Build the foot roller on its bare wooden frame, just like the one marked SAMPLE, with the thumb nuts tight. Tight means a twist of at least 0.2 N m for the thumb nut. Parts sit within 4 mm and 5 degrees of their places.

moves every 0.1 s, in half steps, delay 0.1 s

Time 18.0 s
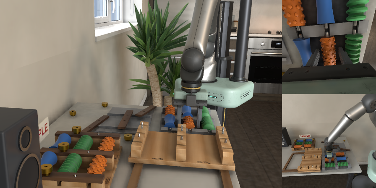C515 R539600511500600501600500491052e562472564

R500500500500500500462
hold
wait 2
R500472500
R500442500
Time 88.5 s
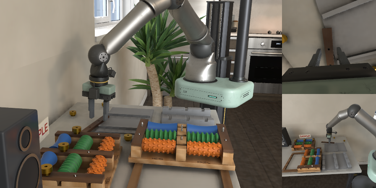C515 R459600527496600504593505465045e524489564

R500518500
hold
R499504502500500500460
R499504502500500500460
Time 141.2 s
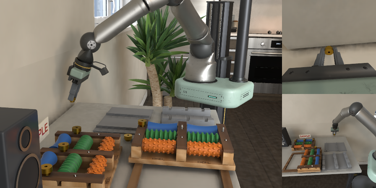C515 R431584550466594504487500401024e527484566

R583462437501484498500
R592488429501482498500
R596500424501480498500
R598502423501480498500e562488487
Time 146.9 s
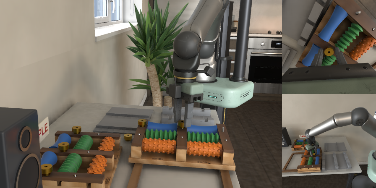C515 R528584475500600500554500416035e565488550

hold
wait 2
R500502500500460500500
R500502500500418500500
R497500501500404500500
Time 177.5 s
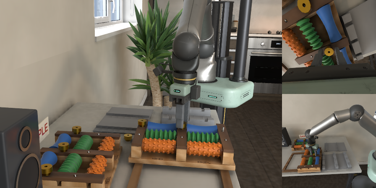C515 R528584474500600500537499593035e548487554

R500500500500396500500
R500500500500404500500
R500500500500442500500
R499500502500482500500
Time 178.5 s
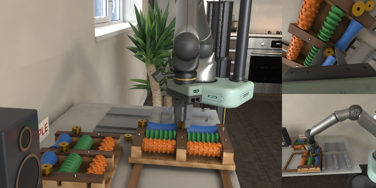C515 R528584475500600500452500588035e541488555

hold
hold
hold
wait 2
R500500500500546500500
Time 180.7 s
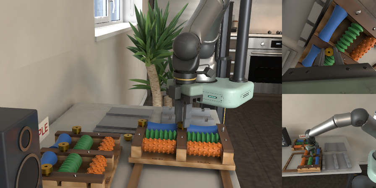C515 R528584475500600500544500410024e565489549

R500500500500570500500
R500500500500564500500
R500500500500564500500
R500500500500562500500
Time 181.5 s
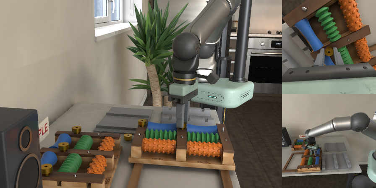C515 R528585475500600500444500417024e572493546

R500500500500498500500
hold
hold
hold
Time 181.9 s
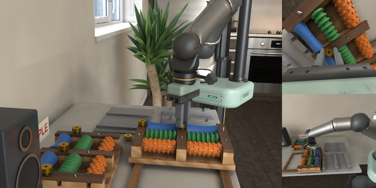C515 R529585475500600500439500421024e573494546

hold
R500500500500508500500
R500500500500518500500
R500500500500516500500
hold
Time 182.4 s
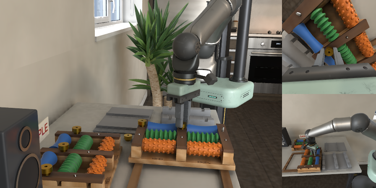C515 R529585474500600500434500424024e573494546

hold
R500500500500504500512
hold
hold
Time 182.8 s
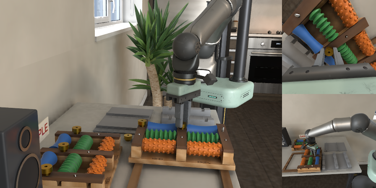C515 R529585474500600500434500425032e574494546

hold
R499496502
R497474501
R488454504500494500500
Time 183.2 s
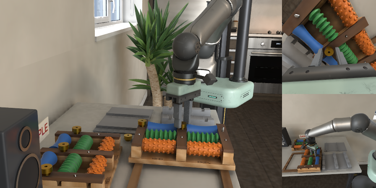C515 R528584475500600500433500426036e574494546

R453462519500478500503
R415480533500464500504
R396492541500456500500
R391498543500452500503e435496508
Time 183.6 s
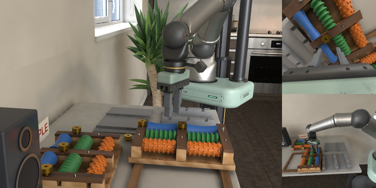C515 R518577479500600500445500417040e567490549

R390506545500450500500e433504507
R397516543500454500500
R424544532500466500500
R456570516500480500500
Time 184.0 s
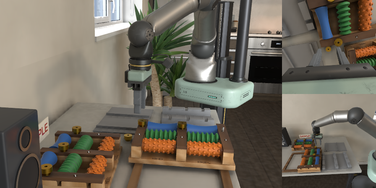C515 R494578488500600500479500402043e552490551

R481570506
R495550502500498500500
R502526501
hold
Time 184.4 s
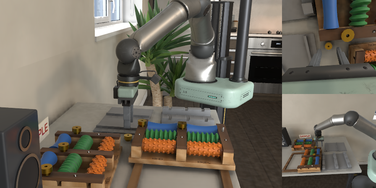C515 R488592491501600501488501401043e546496548

hold
hold
R497518501499502502500
R497536503499504502500
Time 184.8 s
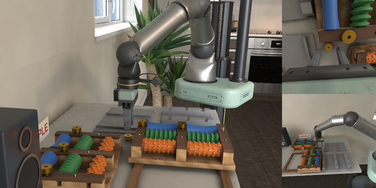C515 R488593490501600500488501401043e546496548

R499542504
R499534502
R500518500497500501500
R500506500
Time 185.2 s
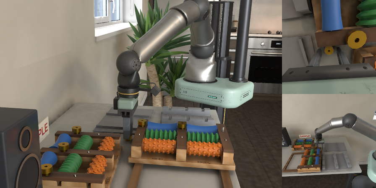C515 R488601491500600500486500401043e545500546

R500500500500500500500
R500500500500500500460
R498500499500500500460
R500500500500500500471
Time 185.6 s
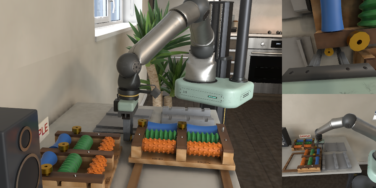C515 R488601491500600499487499401025e545500546

hold
R500500500
hold
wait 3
R500474500
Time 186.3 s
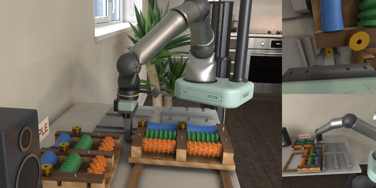C515 R488602491500600499487499401024e545500546

R500444500
R500414500
R505400498500496500500
R526408493500476500500e525458520
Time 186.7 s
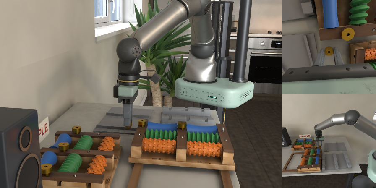C515 R488587491499600499487499401024e547494549

R552428485502456501500
R570460479502442501500
R576484479503434499500
R578498480501434498500
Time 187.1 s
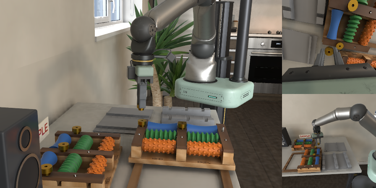C515 R500574488499600499523500403024e553485554

R580500478500434500500
R579498478500432500500
R579500478500432500500
R579500478500434500500
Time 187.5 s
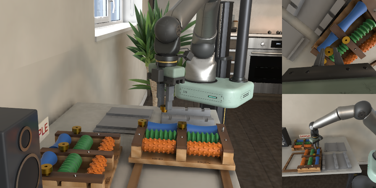C515 R518574483500600500569500428024e559482556

R580498478500434500500
R579500478501432498500
R577500477501432498500
R579500478500434500500e525502496
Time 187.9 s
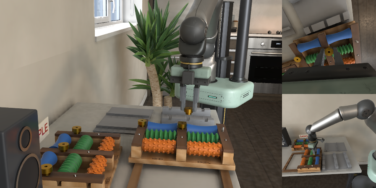C515 R535574478501600500596499473024e563480556

R579500478500434500500
R573500480500438500500
R564500481498446499500
R550502486498458499500
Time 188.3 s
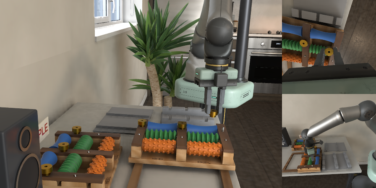C515 R552574473500600500598500522024e568481555

R533506491500472500500
R515506495500486500500
hold
hold
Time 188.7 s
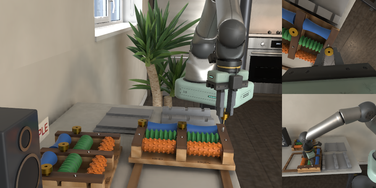C515 R559575471500600500592500540024e569482555

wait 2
R500502500
R500506500
R501508498
R501508498
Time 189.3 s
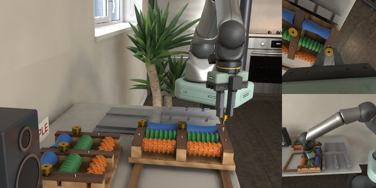C515 R558576471500600500592500539024e569482554

R500510500
R500510500
R501510498
R501510498
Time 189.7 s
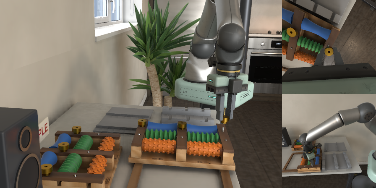C515 R558578471501600500592500539024e569483554

R499510497
R498508499
R500508500
R500508500
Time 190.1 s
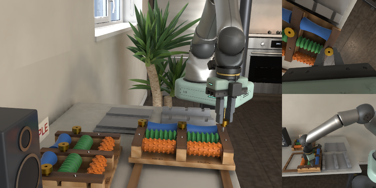C515 R558580471501600500592500539024e569484553

R501510498
R500510500
R500510500
R500514500
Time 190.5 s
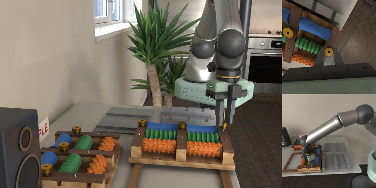C515 R558582471500600500592500539024e569485552

R500508500
hold
hold
R503502499499542502500
R503502499500584500500
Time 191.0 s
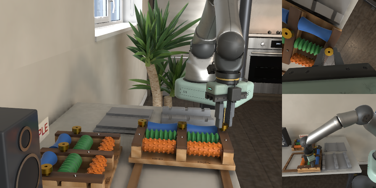C515 R558583471501600500592500539024e569486552

R503502499500596500500
R501502498500596500500
R503502499500596500500e534508495
R503502499500598500500
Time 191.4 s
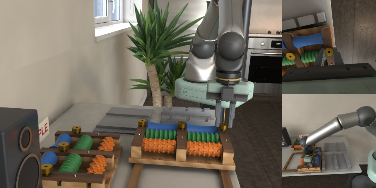C515 R558583471500600500596500472024e574486551

R503502499498598499500
R503502499499598497500
R503502499499598497500
R503502499498598499500
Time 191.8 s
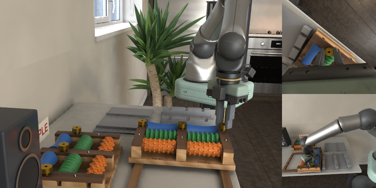C515 R558583471500600500550500414024e581488550

R503502499498598499500
R503502499498596499500e529514496
R503502499498596499500
R503502499498598499500
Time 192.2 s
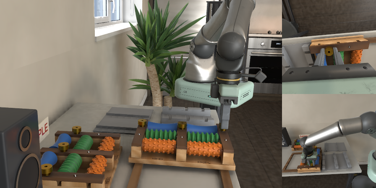C515 R558583471499600500478500403024e586491550

R503502499498598499500
R503502499498598499500
R503502499498596499500
R503502499498590499500
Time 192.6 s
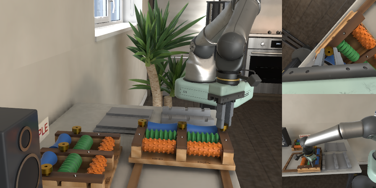C515 R558583471499600500417500445024e592494549

R503502499498556499500e518514496
hold
R503502499501502498500
hold
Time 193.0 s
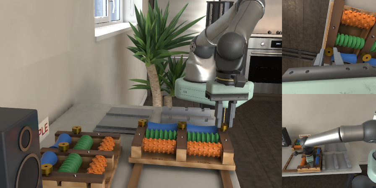C515 R558583471499600500401499485024e595496549

hold
R500500500500500500500
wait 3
R500500500500500500511
hold
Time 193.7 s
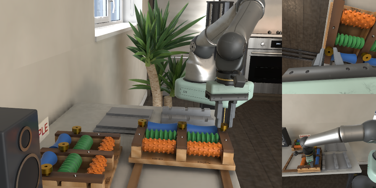C515 R558583471500600500401500485024e595497548

hold
hold
R500500500500496500500
R500502500500462500500
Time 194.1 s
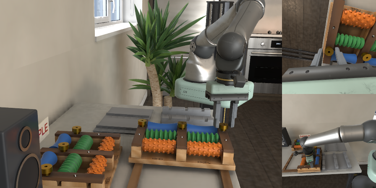C515 R558583471500600500401500485035e595497548

R500502500500420500500
R500502500500398500500
R500500500500394500500
R500500500500394500500
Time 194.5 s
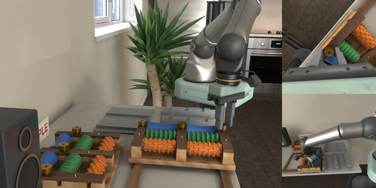C515 R558584471499600500428500430035e591494549

R500500500501394498500e476488502
R500500500501394498500
R502500501500394500500
R500500500500394500500
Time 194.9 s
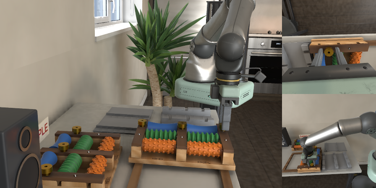C515 R558584471500600500503500400035e585491550

R500500500500394500500
R500500500500394500500
R500498500500394500500
R500498500500394500500
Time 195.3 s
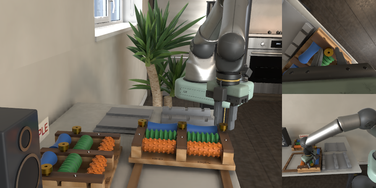C515 R558584471500600500575500434035e579488550

R500500500500394500500e478494502
R500500500500394500500
R500500500500394500500
R498500499500394500500
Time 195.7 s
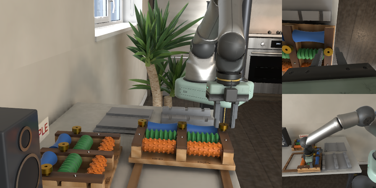C515 R559584471500600500599500511035e573486551

R500500500500394500500
R500500500500394500500
R500500500500394500500
R500500500500394500500
